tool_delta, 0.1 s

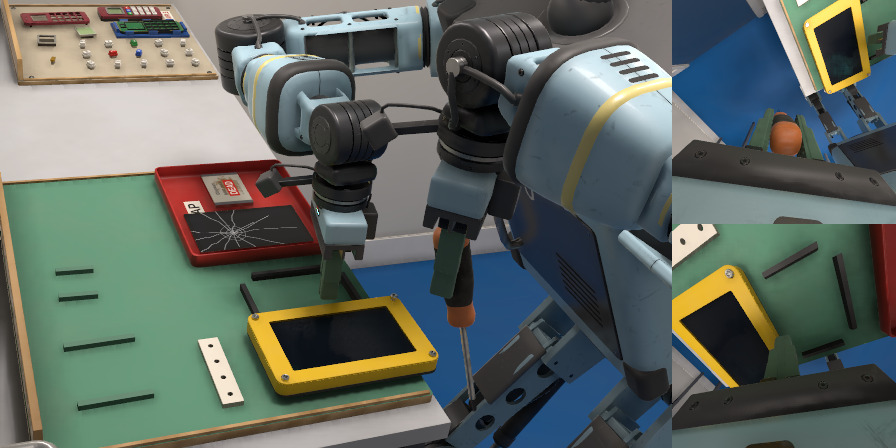R 73 649 923, 2 100 -5, -16 5 99, 0. L 162 459 696, 1 100 1, 33 -1 95, 29. Base. Camera 708, 7 52 85, 99 -13 0

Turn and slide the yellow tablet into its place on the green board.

R500499498500500499500 L500500500500500500471 B500500500
